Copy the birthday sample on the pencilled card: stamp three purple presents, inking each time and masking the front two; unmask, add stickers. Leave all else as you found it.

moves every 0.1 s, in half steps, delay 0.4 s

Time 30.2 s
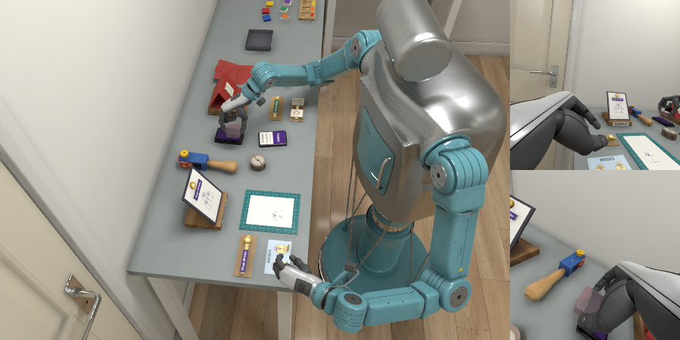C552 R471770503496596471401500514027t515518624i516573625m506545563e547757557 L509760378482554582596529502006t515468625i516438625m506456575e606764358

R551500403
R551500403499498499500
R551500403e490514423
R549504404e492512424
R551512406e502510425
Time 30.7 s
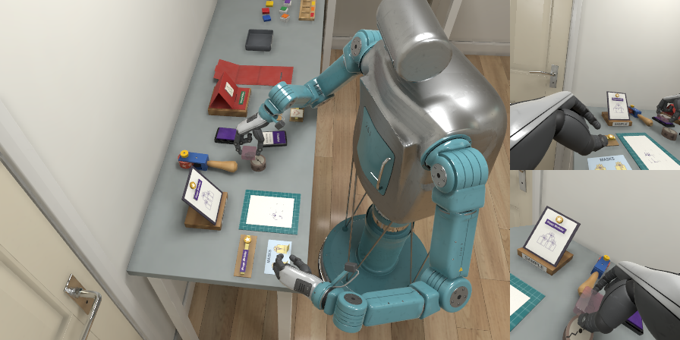C552 R484770477496596471401500514027t515518624i516573625m506545563e544764541 L509760378482554582596529502006t515468625i516438625m506456575e606764358

R549524407e512510429
R546534413
R538536430
R528532448t502517497i501485497
R515520472
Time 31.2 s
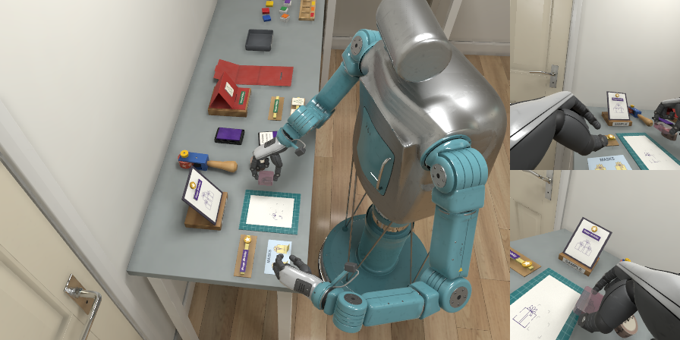C552 R496771454496596471401500514027t515518624i516573625m506545563e543769521 L509760378482554582596529502006t515468625i516438625m506456575e606764358

R507508490
hold
hold
R499500501
hold
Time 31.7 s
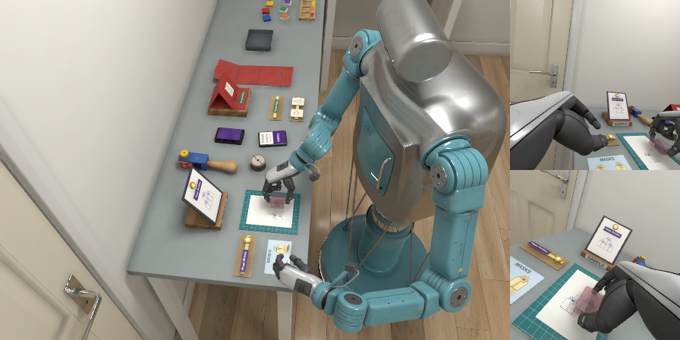C552 R505779438496596471401500513027t516518624i515573625m506545563e548771510 L509760378482554582596529502006t515468625i516438625m506456575e606764358

hold
R499510501
R499520501
R499524501
R500524500
R500522500
R500518500
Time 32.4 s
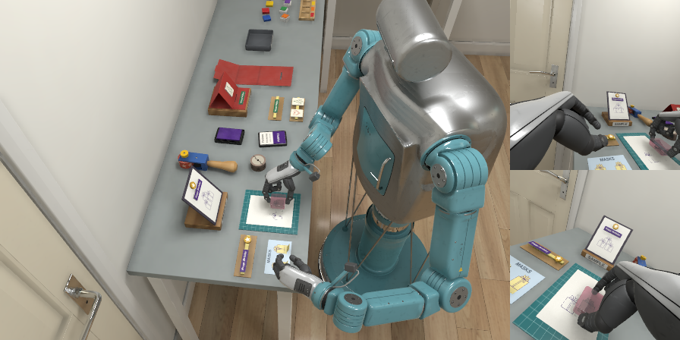C552 R505780438496595470401500513027t516518624i515573625m506545563e548771510 L509760378482554582596529502006t515468625i516438625m506456575e606764358

hold
hold
hold
R500494500
R500478503e484494496
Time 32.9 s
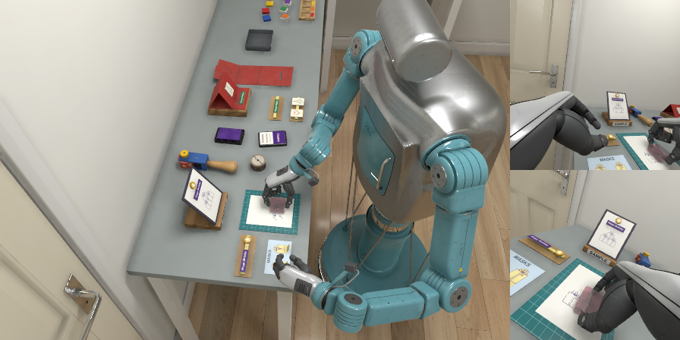C552 R505785438496595470401500513027t516518624i515573625m506545563e550772512 L509760378482554582596529502006t515468625i516438625m506456575e606764358

R496460510501494501500
R491452520501486501500
R483464537500476500500
R475478549500468500500
R474484556500464500500
R474486556500464500500
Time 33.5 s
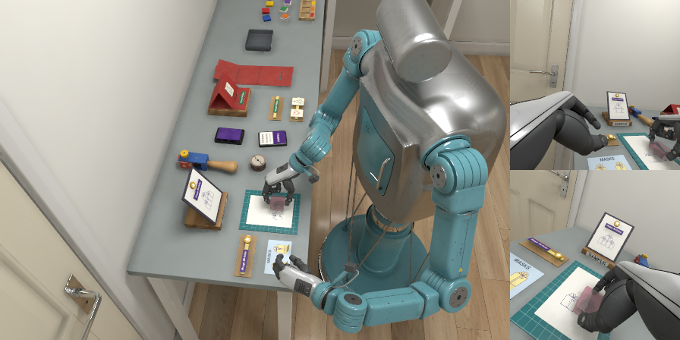C552 R504781439496596471401500512027t516518624i515573625m506545563e547771512 L509760378482554582596529502006t515468625i516438625m506456575e606764358

R474486556500464500500t500517497i502484497
R475488558500464500500 L501504501
R475486558499464499500 L506518509
R474486556500464497500 L511536517
R474486556500464500500 L518556527
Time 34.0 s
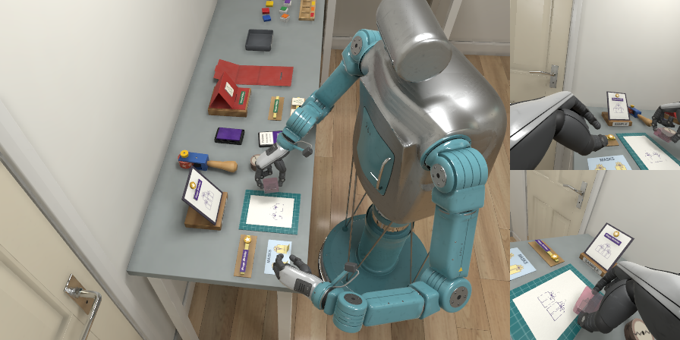C552 R499775451504596471401500484027t516518624i515573625m506545563e542767528 L509760378482554582596529502006t515468625i516438625m506456575e606764358

R475488555500466500500 L522568531499500501500
R480490545500472500500 L519562529
R484490532500480500500 L514546520
R491494517500488500500 L507526510499500499500
L503510503
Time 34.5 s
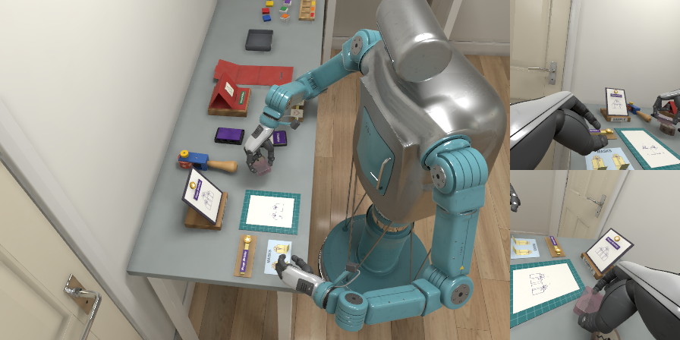C552 R493771465513596474410500456026t515518624i516573626m506545563e538759547 L511765381482554582596529502006t515468625i516438625m506456575e609766361

hold
hold
hold
hold
R500502500
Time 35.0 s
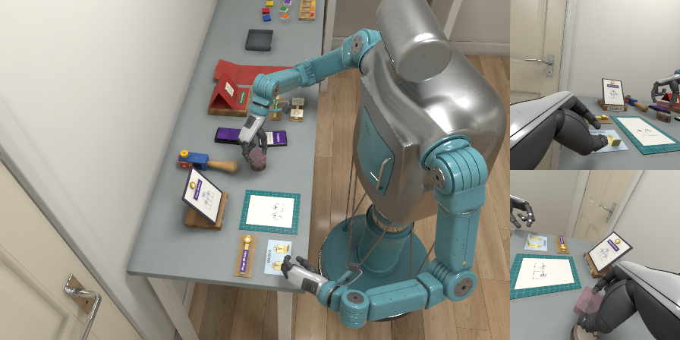C552 R489769474517596477421500439026t515518624i516573626m506545563e537753554 L514777386482555582596529502006t515468625i516438625m506456575e613769367

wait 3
L497512517
L494522537
L492528547500498500500
L492528544500498500500
L492522535
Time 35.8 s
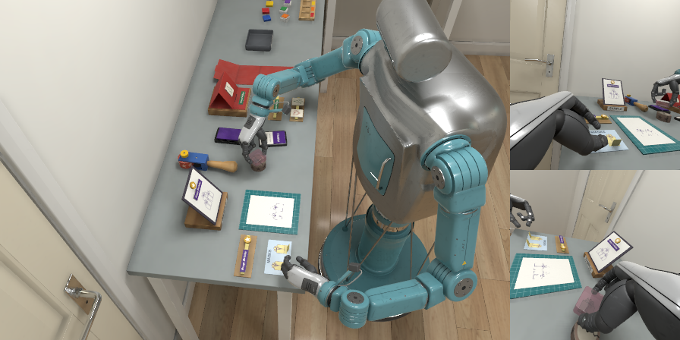C552 R489769474518596477421500439026t515518624i516573626m506545563e537753554 L514777386482555582596529502006t515468625i516438625m506456575e613769367

L494518525
L495514521
L497512517
L497508511
hold
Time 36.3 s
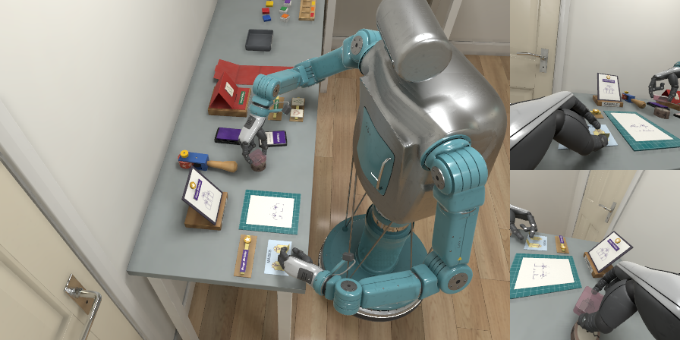C552 R489769474518596477421500439026t515518624i516573626m506545563e537753554 L512783397481555582596529503006t515468625i516438625m506456575e613771373

L500500500
Lt500496500i500502500
Lt500494500i500505500
Lt500494500
Lt499495500i500505500
Lt500495500i501505500
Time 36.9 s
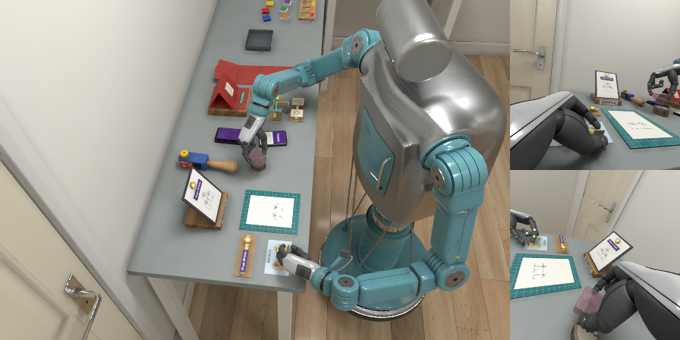C552 R489769474518596477421500439026t515518624i516573626m506545563e537753554 L512786400481555582596529503006t515468625i516438625m506456575e613772375

Lt500495500i501505500
Lt500498499
Lt500494498i500505498m500500498
Li501506498m500500497
Lt501493498m500500497
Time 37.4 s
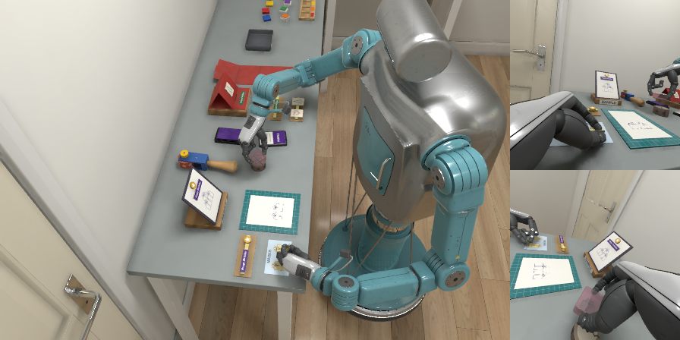C552 R489769474518596477421500439026t515518624i516573626m506545563e537753554 L512786400481555582596529503000t515461625i516444626m506456575e613772375

Lm500500497
Lm500500497
Lm500500497
hold
L500490506m500500497
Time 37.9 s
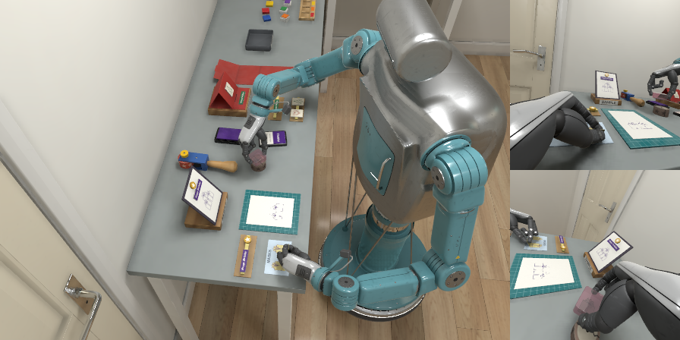C552 R489769474518596477421500439026t515518624i516573626m506545563e537753554 L512786400481555582596529503000t515458624i517447626m506456572e613772375

L501474513
L501472535
L501484566501502501500
L502496588
L502500596501502501500
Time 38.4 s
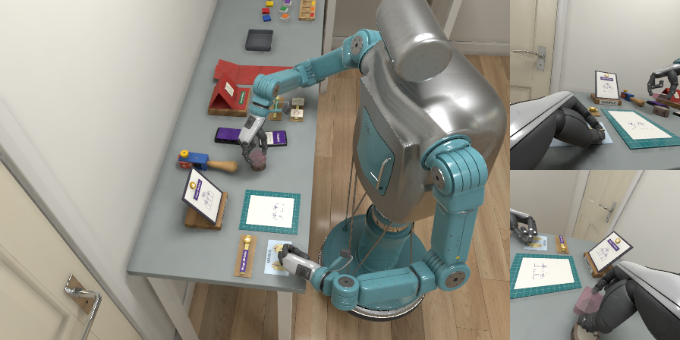C552 R489769474518596477421500439026t515518624i516573626m506545563e537753554 L512785400481555582596529503000t515458624i517447626m506456568e613772375

L502500596501502501500
L502500596500504503500e500506531
Rt502517497 L502506582e500504520
L502514557e500502511
L501516533e500500503
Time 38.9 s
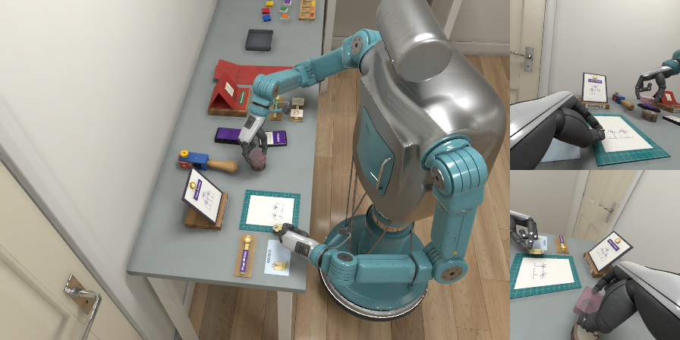C552 R489769474518596477421500439026t515518624i516573626m506545563e537753554 L512781417482554582596529502000t515458624i517447626m506456566e614774382

L501510513
hold
hold
hold
hold
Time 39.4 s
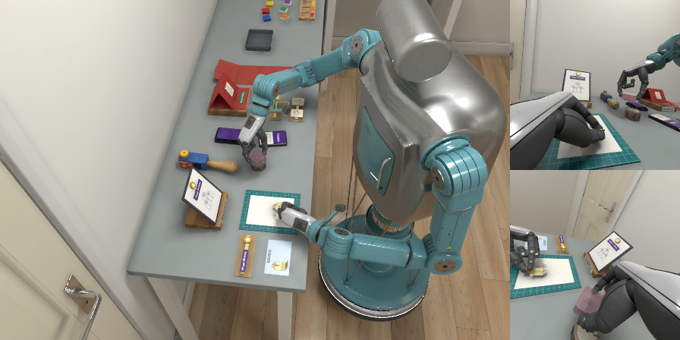C552 R489769474518596477421500439026t515518624i516573626m506545563e537753554 L512783435483554582595531500000t515458624i517447626m506456566e614775387

L500504500503500497500
L500506500503500494500
L500508500
L500508497501500499500
hold
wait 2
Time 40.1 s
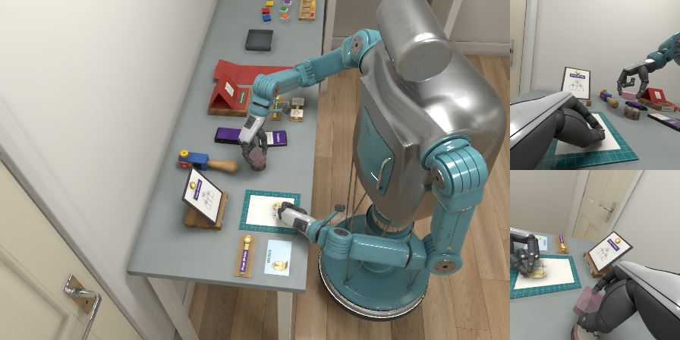C552 R489769474518596477421500439026t515518624i516573626m506545563e537753554 L512784436484553583596529501000t515458624i517447626m506456566e614775387

Lt501496499i500505498
Lt500499500i500502500
Lt500501500i500499500
Li500499500
Lt500502500i500498500
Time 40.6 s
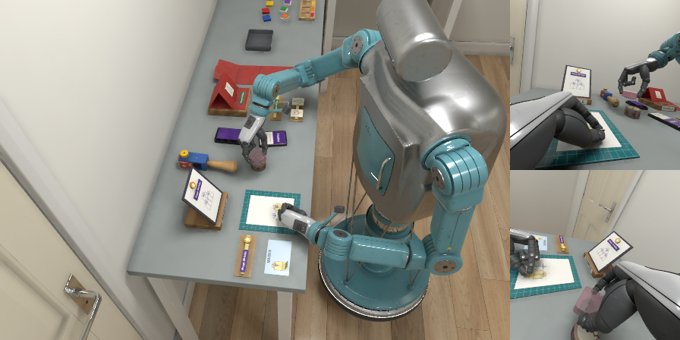C552 R489769474518596477421500439026t515518624i516573626m506545563e537753554 L512785435484553583596528501000t515458624i517447626m506456566e614775387

Lt500503500i500494501
L501500501t500506500i499490500m500500501
Lt500507500i499488499m500500504
Lt500506500i499493498m500500506
Li499498499m500500502
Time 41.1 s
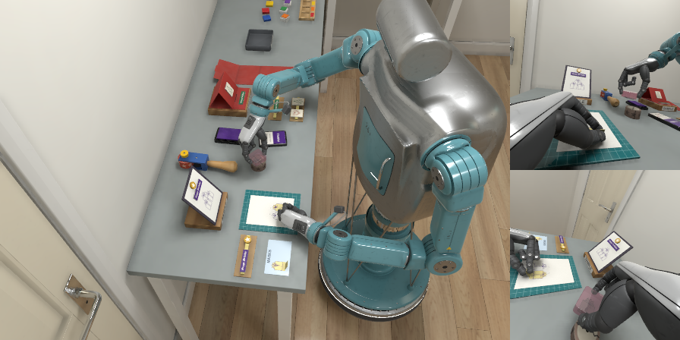C552 R489769474518596477421500439026t515518624i516573626m506545563e537753554 L512785435484553583596528501000t515460625i517446626m506456566e614775387

Li499502500m500500502
L502496493i500502500m500500502
L503492486
L505486479m500500502
L506484469
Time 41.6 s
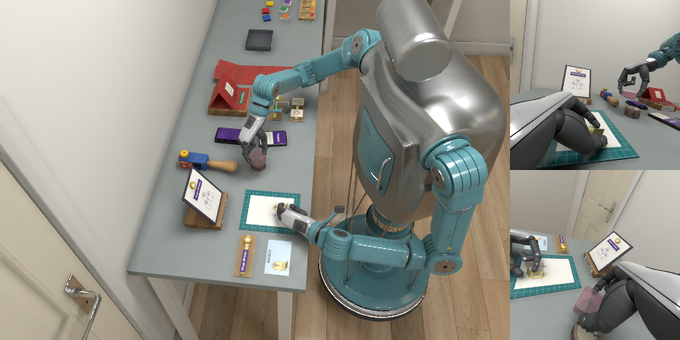C552 R489769474518596477421500439026t515518624i516573626m506545563e537753554 L513785436484553583596528501006t515468624i515437625m507456571e614775387

L502486448
L500488428
L498490412500498500500
L500490402e502484453
L498490398e498484455
